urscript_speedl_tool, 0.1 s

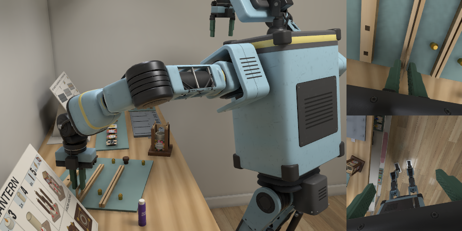R 229 87 1487, 0 100 0, 80 0 60, 110. L -290 516 847, -1 100 1, 100 1 -9, 14. Base. Camera 578, 0 31 95, 100 -1 0

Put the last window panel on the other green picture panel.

speedl(in_tool([0.000, 0.000, 0.000, 0.00, 0.00, 0.00]), a=5) # right
rq_move(0) # right
speedl(in_tool([0.004, 0.003, 0.001, 0.00, 0.00, 0.00]), a=5) # left
rq_move(254) # left
set_base([0.000, 0.000, 0.00])
